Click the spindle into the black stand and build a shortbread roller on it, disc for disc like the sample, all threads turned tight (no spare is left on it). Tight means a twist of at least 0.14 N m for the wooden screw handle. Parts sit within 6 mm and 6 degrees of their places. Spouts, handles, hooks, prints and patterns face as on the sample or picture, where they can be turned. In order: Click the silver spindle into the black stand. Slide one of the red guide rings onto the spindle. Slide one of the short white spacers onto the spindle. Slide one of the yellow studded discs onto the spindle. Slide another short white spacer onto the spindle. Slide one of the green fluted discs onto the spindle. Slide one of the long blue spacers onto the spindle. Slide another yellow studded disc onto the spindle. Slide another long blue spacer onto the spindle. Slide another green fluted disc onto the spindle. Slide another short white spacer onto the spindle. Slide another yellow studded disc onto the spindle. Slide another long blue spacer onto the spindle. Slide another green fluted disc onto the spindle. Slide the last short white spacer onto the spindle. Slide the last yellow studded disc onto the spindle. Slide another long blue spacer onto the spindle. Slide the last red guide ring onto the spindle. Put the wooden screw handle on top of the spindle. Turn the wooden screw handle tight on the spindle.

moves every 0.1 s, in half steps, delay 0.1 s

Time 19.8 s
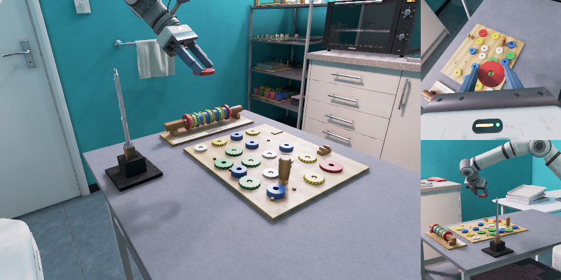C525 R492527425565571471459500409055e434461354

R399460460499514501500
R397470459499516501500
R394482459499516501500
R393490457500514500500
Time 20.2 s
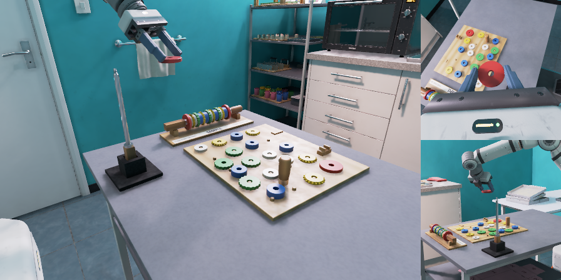C525 R472519416562571465450500413055e426454347

R394500459500512500500
R400506461499508501500
R423508471499506501500
R449508481
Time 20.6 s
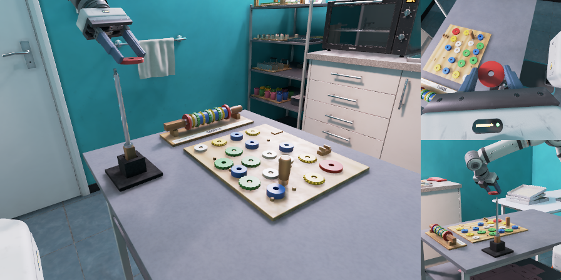C525 R449518406559570460444500417055e417449341

R475506491
hold
hold
hold
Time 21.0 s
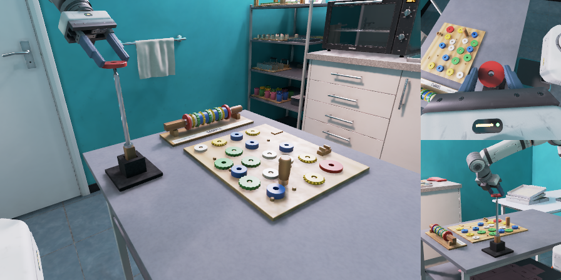C525 R444519405558571459443500418055e416449340

R500508500
R501518499
R501526499
R501530501
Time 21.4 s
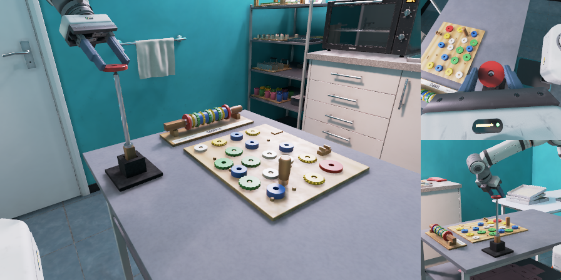C525 R444521404558570459443500418055e416449340

R499538501
R500550500
R500570500
R500588500
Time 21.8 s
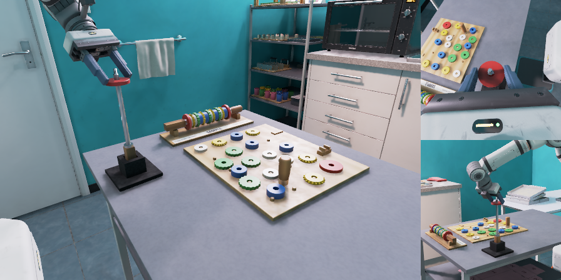C525 R444530405558570459443500418055e416451343

R500598500
R500598500
R499598501
R499596501
